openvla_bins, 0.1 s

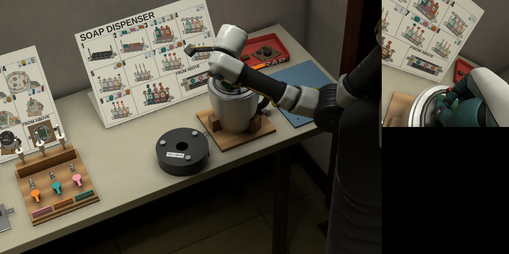R 86 -143 1780, 7 71 70, -12 -69 71, 0, tips 25 50 118, 16 56 124, 7 45 63, -10 43 56, -22 42 51. Base. Camera 2150, -7 -71 -70

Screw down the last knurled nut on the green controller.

128 127 126 128 128 128 0 128 127 127 128 130 128 128 128 128 128 128 128 128 128 128 128 128 128
